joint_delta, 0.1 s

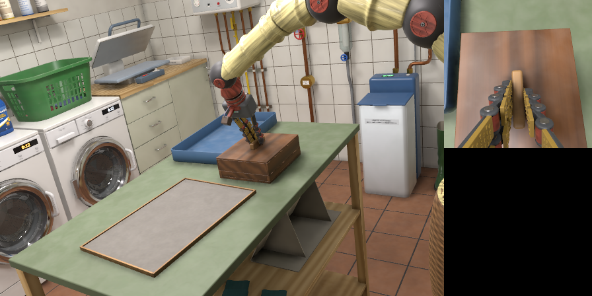R joints -1 47 17 57 -31 58 97, 814 -109 105, 7 -43 -90, -98 -18 0, 16. Torso joints 242. Camera -151 946 629, 69 -64 -35, -72 -68 -17

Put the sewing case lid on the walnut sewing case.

R500503501499499499502518
